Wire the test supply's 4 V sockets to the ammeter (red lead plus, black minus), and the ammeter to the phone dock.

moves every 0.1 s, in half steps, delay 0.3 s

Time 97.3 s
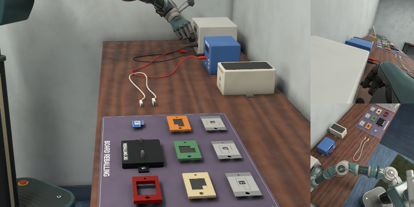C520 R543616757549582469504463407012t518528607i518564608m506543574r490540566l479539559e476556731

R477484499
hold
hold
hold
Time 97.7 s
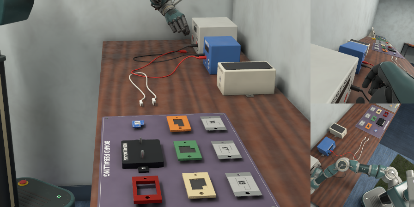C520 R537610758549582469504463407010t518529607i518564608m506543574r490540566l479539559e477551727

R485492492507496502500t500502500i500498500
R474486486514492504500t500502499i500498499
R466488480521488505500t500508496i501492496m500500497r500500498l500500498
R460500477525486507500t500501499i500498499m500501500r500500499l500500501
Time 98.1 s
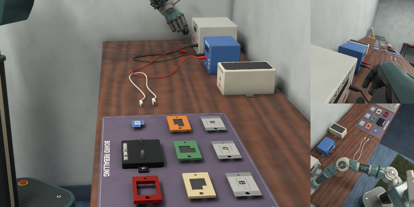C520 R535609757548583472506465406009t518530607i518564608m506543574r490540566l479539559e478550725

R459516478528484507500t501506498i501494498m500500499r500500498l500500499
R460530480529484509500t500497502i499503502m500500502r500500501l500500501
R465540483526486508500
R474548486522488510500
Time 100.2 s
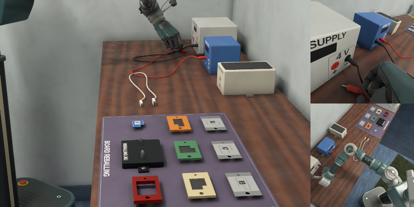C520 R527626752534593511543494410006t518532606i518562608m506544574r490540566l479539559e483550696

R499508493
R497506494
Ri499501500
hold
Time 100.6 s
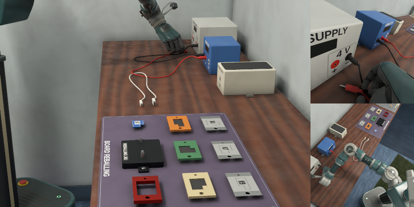C520 R528629751534593511544495410006t518532606i518562608m506544574r490540566l479539559e483551696

hold
R500500500500494500500
R503500500500488500500
R506500500500486500500
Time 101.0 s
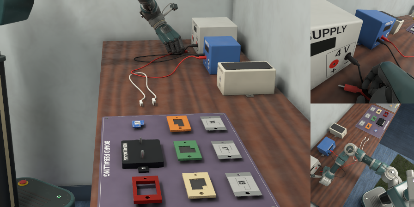C520 R528629751534593511544495410006t518532606i518562607m506544574r490540566l479539559e483551695

R506500500501488499500
R501500499501492499500
hold
R497500500i500500501
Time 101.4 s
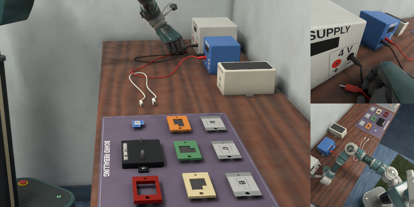C520 R530629751533593514551495414006t518532606i518562608m506544574r490540566l479539559e483551693

hold
Rt500505500i501495500
hold
Ri501494499
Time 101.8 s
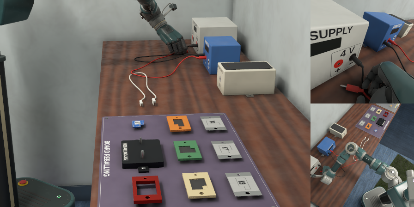C520 R530629751533593515553495415006t518532606i518562608m506544574r490540566l479539559e483551693

Ri500495500
Ri500495500
Rt500501500i500501500
Rt500503500i500501500
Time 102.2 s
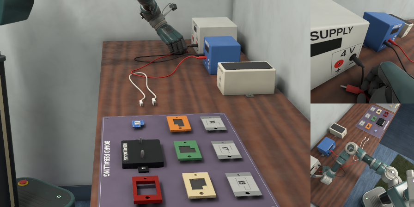C520 R530629751533593515553495415000t518536606i519557608m506544574r490540566l479539559e483551693

Rt500504500
Rt500504500
Rt500505500
Rt500505499
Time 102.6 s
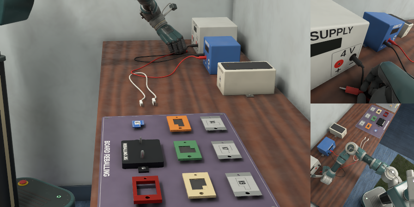C520 R530629751533593515553495415000t517538607i519557608m506544574r490540566l479539559e483551693

Rt500502498i500497498
Rt501505496i501493497m500500498r500500498l500500498
Rt502509494i502490495m500500497r500500497l501500497
Rt502510494i502490495m500500497
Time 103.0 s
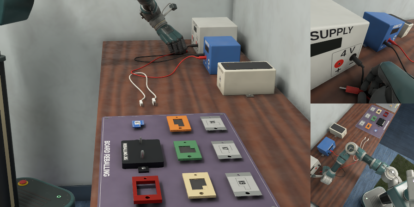C520 R530629751533593515553495415000t517540608i518558609m506544574r490540566l479539559e483551693

Rm500500497r500500497l501501497
Rm500500497r500500497
Rt502508495i501492496m500500497l500500498
Rt501505497i500495498m500500497r500500497l500500498
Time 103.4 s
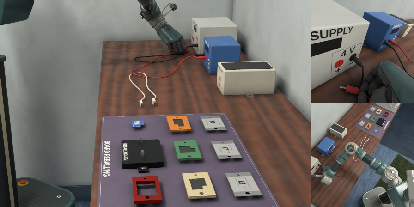C520 R530629751533593515553495415000t517540607i519555608m506544571r490540563l479539556e483551693

R496500501500502500500t501504497i501496498m500500497l500500498
R493500504500506500500m500500497r500501497l500501498
R491500508501512499500m500500497
R488500511504518499500m500501498l500501499
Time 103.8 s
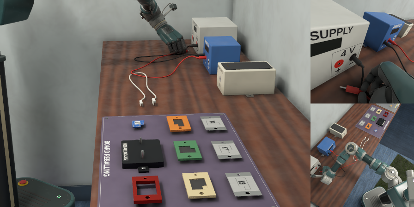C520 R530629751533593515552495415000t517539607i519555608m506544568r490540560l479540554e483551693

R488500514504524499500m500501498r499501499l500501499e501500540
R488500514506530497500e500502545
R488500516504530496500e498504545
R486502515504528496500
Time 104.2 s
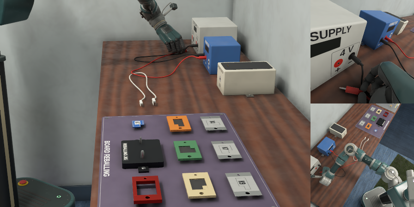C520 R528629753535593513543497410000t517539607i519555608m506544564r490541557l479541552e483551698

R488502511503524497500
R490502509503518500500
R493502507501510499500t501504498i500497498m500500501r500501500l500500501
R494502503t501500499i500501499m500499505r500500503l501498502
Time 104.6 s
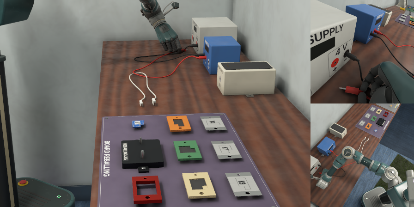C520 R526630756540591508521499402000t517539607i519555608m506545563r490541557l478541552e483552705

Rt501495500i499505500m500498508r500499504l501498505
Rt500493500i499506500m500499506r500498508l501498507
Rt500493500i499506500m500500506r500499506
Rt500496500i500503500m500501503r500500504
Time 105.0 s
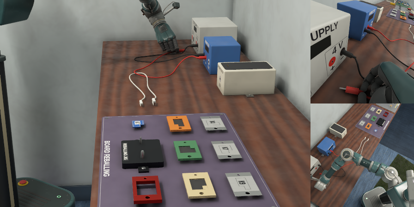C520 R526630757540591507517500401000t518538606i519557607m507543568r490541559l479540554e482552707

Rt500499500m500500502r500500502
Rm500500501
Ri500499500
hold
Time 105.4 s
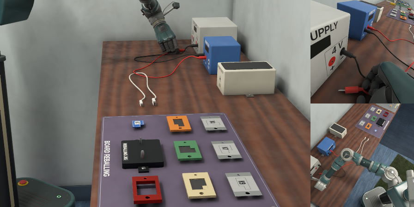C520 R526630757540591507517500401007t518532606i518563608m507543573r490540565l479539559e482552707

hold
hold
hold
hold
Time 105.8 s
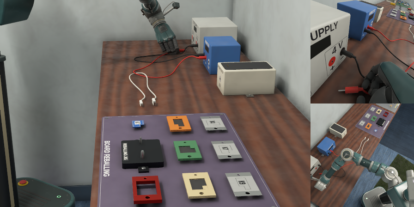C520 R526630757540591507517500401006t518532606i518562608m507543574r490540566l479539559e482552707

R499500499500492500500
R500500497500484500500
R500498497500478500500
R499500496500474500500
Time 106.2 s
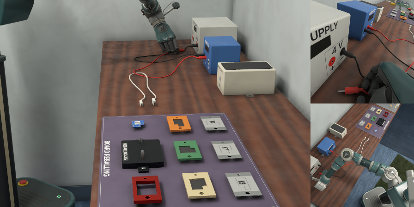C520 R526630757540591508521500402006t518532606i518562608m507543574r490540566l479539559e482552707

R500500497500470500500
R500500497500470500500
R501500499500472500500
R500500500501478499500
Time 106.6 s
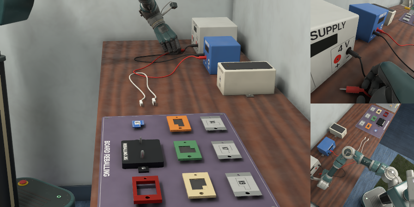C520 R527630757538591515537500407006t518532606i518562608m507543574r490540566l479539559e483551701

R499500499501488499500
hold
hold
hold
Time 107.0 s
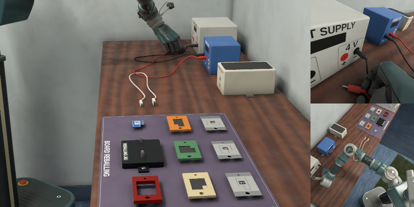C520 R527630757535591521552500414006t518532606i518562608m507543574r490540566l479539559e483551696

R497500497t500502500i500498500
Rt500505500i500495500
hold
Ri501495500
Ri501495500
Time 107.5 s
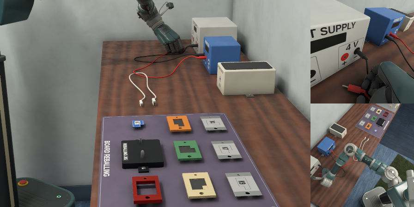C520 R527630757535591521551500414002t518535607i518559608m507543574r490540566l479539559e483551696

Rt500501500i501495500
Rt500500499i500498499
Rt501505497i501494497m500500498r500501498l500501498
Rt501509494i501491494m500500497r500500497l501500497
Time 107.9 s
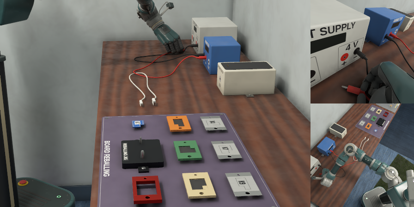C520 R527630757535591521551500414000t517536607i519555608m507543574r490540566l479539559e483551696

Rt501510495m500500497
Ri502492495m500500497r500500497l501500497
Rm500500497r500500497
Rm500500497l500500498
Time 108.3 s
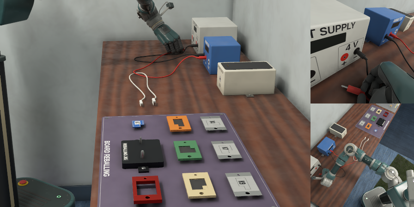C520 R527630757535591521551500414000t517537606i519553607m507543571r490540563l479539557e483551696

Ri500492496m500500497r500500497l500500498
hold
R497498497m500500497r500501497l500501498
R496490496499506501500
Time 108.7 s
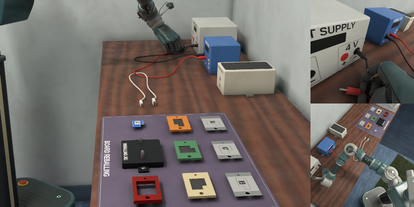C520 R527630757535591521551500414000t517537606i521553607m507543567r490540560l479539554e483551696

R495480494498516504500
R493478495497524506500t502509495i500492495m500501498r500501498l500501499
R494482497497532506500
R493486498498536507500
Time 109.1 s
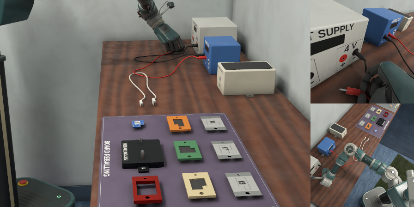C520 R527628756535592519547500412000t517537606i521553607m507543565r490541558l479540552e483550696

R494488497497538508500i496493496m500501499r499502499l500501499
R497488497498536510500
R499490499498538510500
R500490497500538508500
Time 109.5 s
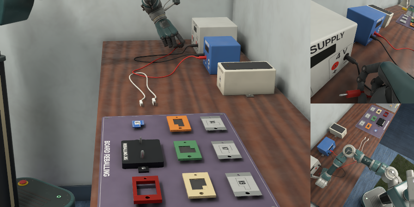C520 R526624755533594507520500402000t517538605i524552607m507545563r490542556l478542551e483550702

R501492499500536508500
R504492499501532507500
R506494497500530506500
R506496495501522504500
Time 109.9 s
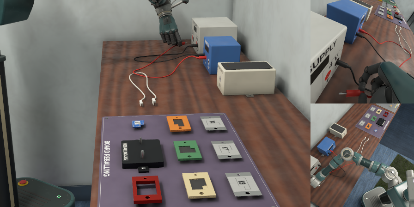C520 R527622755527596499493501400000t516538605i523552608m507545562r490543556l478542551e482551709

R506500495500514503500
R503500494
hold
hold
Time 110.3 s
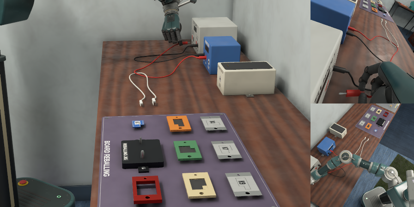C520 R529622754523597495478500402000t516538605i523552608m507545562r490543556l478542551e481552714

hold
R502500496500502500500
R506500495500504500500
R506502495500504500500
R506500495501504499500
